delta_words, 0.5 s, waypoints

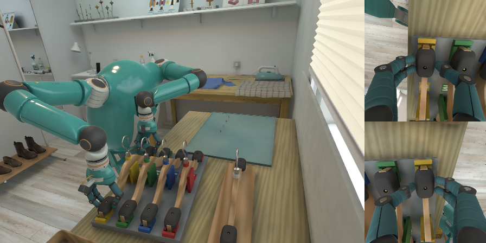R -278 500 543, -6 100 4, -96 -7 27, 37, tips 0 -28 145, 12 27 146, -12 26 146. L -184 501 860, -5 100 -2, 96 4 -29, 37, tips 0 27 145, 12 -27 146, -12 -27 146. Base. Camera 563, -3 40 92, 100 7 0

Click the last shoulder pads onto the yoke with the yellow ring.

R left 4 up 43 away 1 tipaway 0 open 36t500479500i500520500m500521500 L left 4 up 45 away 1 tipaway 0 open 37t500521501i500479501m500479501
